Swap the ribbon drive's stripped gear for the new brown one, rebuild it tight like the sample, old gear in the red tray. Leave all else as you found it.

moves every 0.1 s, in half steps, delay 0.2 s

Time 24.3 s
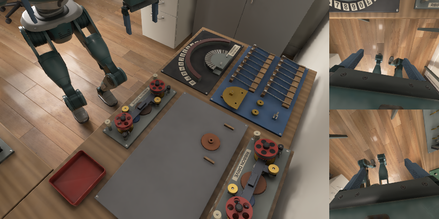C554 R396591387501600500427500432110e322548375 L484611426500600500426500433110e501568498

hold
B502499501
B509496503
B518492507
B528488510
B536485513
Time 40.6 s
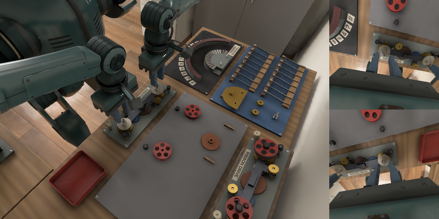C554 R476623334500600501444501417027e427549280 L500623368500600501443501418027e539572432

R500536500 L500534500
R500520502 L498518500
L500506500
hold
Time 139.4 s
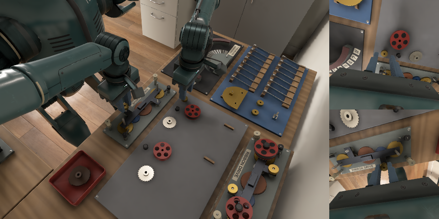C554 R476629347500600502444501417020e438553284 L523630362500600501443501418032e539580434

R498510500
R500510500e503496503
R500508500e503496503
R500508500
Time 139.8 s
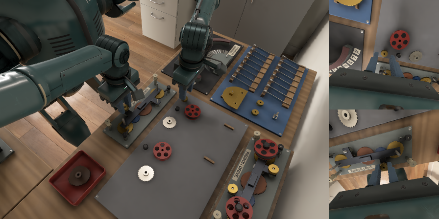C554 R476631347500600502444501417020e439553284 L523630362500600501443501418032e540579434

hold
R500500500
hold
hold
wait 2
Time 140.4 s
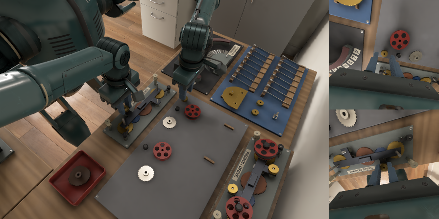C554 R476632347500600502444501417020e439553284 L523630362500600501443501418032e540579434

hold
R500500500500508500500
R500500500500544500500
R500500498498584500500
R500500498498602500500e498478511
R500500498498606500500
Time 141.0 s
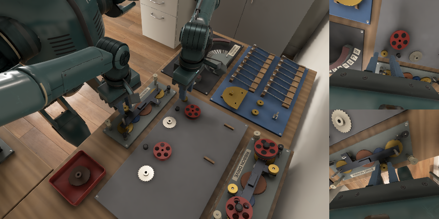C554 R476632347500600502421501439020e439552285 L523630362500600501443501418032e539579434

R500500498498606500500
R500500498500606500500e497474513
R500500498500606502500
R500500498499608502500
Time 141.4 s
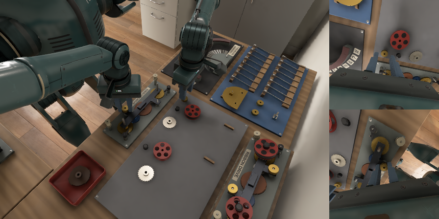C554 R476632347500600502400500503020e439549287 L523630362500600501443501418032e539580434

R500500498499606502500e498472517
R500500498498606500500
R498500499498606500500
R498498499500606500500
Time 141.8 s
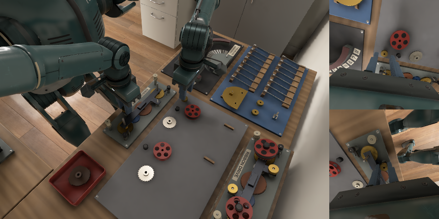C554 R476632347500600501439499579020e438542291 L523630362500600501443501418032e540580434

R498498499500606502500e497468523
R498498499500606502500
R498498499499606502500
R498498499499608502500
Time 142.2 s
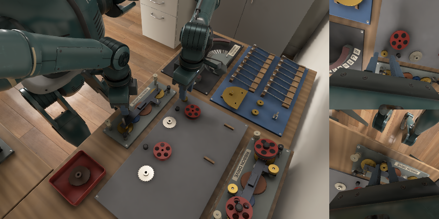C554 R476632347500600502513498599020e438535295 L523630362500600501443501418032e540579434

R498498499500606500500
R498498500498606500500e496462542
R500498500499606502500
R500498500500606502500
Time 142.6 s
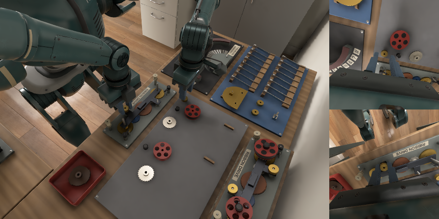C554 R476632347500600502580499560020e437529303 L523630362500600501443501418032e540579434

R500496500500606500500
R500496500500590500510
R500498500500516500507
R500498500500436500500
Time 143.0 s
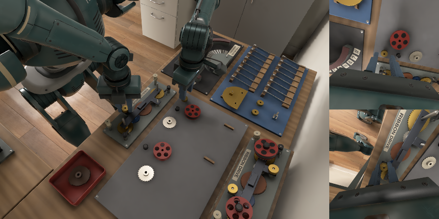C554 R476633347500600502600500496020e437523310 L523630362500600501443501418032e539579434

R500500500500396500500
R500500500500388500500
R500502500500388500500
R500502500500390498500
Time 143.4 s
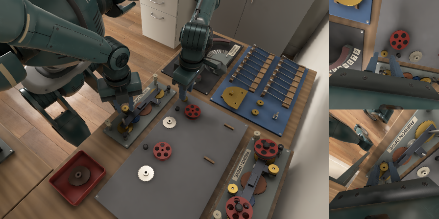C554 R476632347500600502587499549027e437528303 L523630362500600501443501418032e540579434

R500500500500388498500e503530470
R498500500500388500500
R500502500500388500500
R500502500500390500500
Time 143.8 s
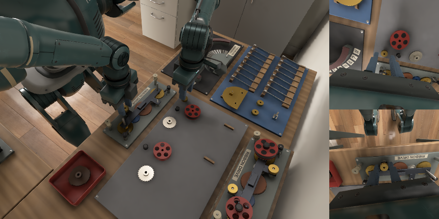C554 R476632347500600501522499597027e438535296 L523630362500600501443501418032e539579434

R500500500500390500500e501526479
R500500500500388500500
R500500500500388500500
R500500500502390500500e500524482
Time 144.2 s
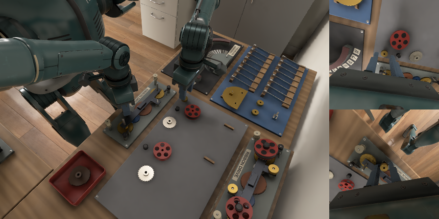C554 R476632347500600501452499588027e438540292 L523630362500600501443501418032e539580434

R500500500502390500500
R498500500500388500500
R500502500500388500500e503524487
R500502500502390500500
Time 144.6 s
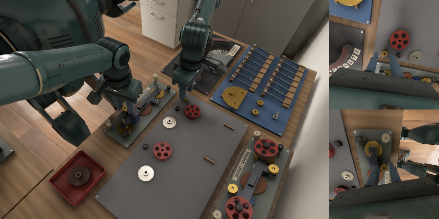C554 R476632347500600501403499524027e438546288 L523630362500600501443501418032e539579434

R500500500502390500500
R500500500500388500500e502518491
R500500500500390500500
R500500502500388500500
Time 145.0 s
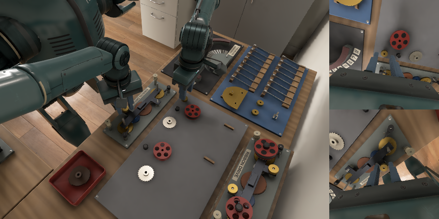C554 R476632347500600502416501445027e439552285 L523630362500600501443501418032e539579434

R500500500500390500500e500514492
R500500500500388500500
R500500500502388500500
R500502500502390500500e501516496
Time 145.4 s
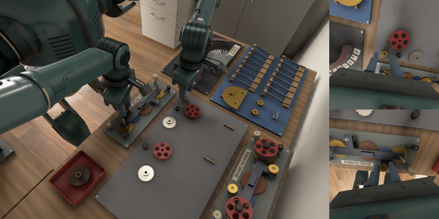C554 R476632347500600501484501401027e439555284 L523630362500600501443501418032e539579434

R500500500500390500500
R500500500500404500487
R500500500500480500500
R500500500500564500500e499486504
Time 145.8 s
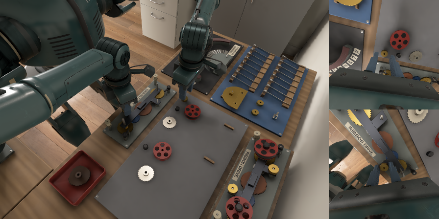C554 R476632347499600501567501425023e439560282 L523630362500600501443501418032e539579434

R500500500500604500500
R500500500500612500500
R500500500498612500500e500482508
R500500500498610500500
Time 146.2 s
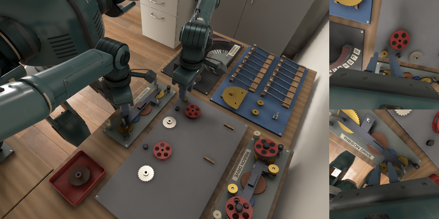C554 R476632347500600502511502401020e439558283 L523630362500600501443501418032e539579434

R500500500500612500500e498478509
R500500500500612500500
R500500500498612500500
R500500500500612500500e498478511
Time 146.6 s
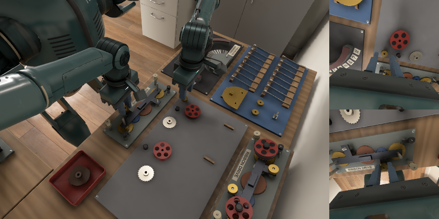C554 R476632347500600502434501425020e439553284 L523630362500600501443501418032e539579434

R500500498500612500500
R500500498500610502500
R500500498499610502500e499476513
R500500498498612500500
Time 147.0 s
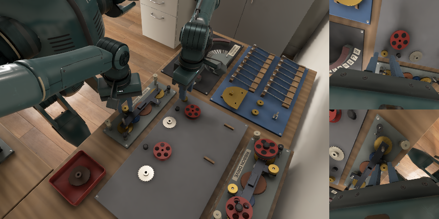C554 R476632347500600502400500497020e438549286 L523630362500600501443501418032e539579434

R500500498498612500500
R500500498500612500500e498472517
R500498498500612502500
R498498499499612502500
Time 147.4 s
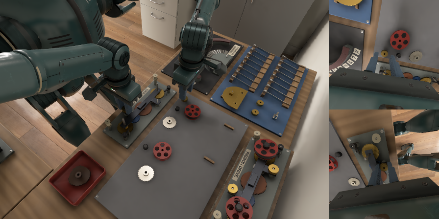C554 R476632347500600502423499564020e438545289 L523630362500600501443501418032e539580434

R498498499499610502500e498468525
R500498498498610500500
R500498498498612500500
R500498498500612500500
